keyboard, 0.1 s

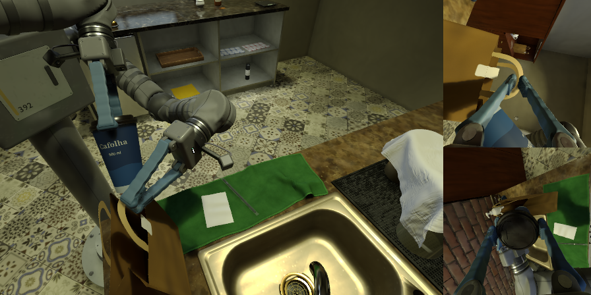R -224 282 368, 18 72 -67, -22 69 69, 92. L -160 337 225, -55 18 -81, -10 -98 -15, 6. Camera 684, -1 69 73, 100 2 0

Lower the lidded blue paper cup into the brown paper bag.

R> d2 f1 s7 x12 L> z2
